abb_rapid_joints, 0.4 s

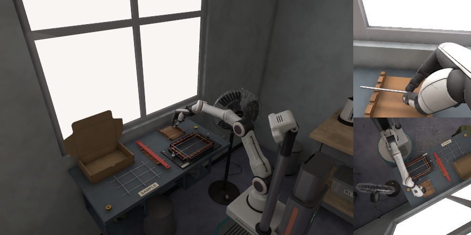R joints 7 33 68 26 46 -18, 863 44 61, 15 53 -83, 98 -21 4, 0, tips 21 56 176, 23 77 178, 9 62 93, -14 58 83, -30 58 75. Torso joints 293. Base. Camera -381 1093 1101, 65 -56 -51, -66 -75 0
MoveAbsJ [7.5,32.6,67.9,25.5,46.3,-17.5], vmax, fine, tool0;
g_MoveTo 0.0;
Set_thumb [21.3,56.2,176.2];
Set_index [23.2,76.7,177.8];
Set_middle [8.9,62.3,93.4];
Set_ring [-14.1,57.7,82.8];
Set_little [-30.4,58.0,74.9];
Set_torso [292.5];
Set_base [0.0,0.0,0.0];

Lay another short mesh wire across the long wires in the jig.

MoveAbsJ [2.4,19.7,82.2,3.2,37.5,19.4], vmax, fine, tool0;
Set_thumb [22.7,71.2,171.3];
Set_index [25.2,62.0,172.3];
Set_middle [8.9,62.8,89.3];
Set_ring [-14.5,59.3,79.9];
Set_little [-30.7,59.4,72.6];
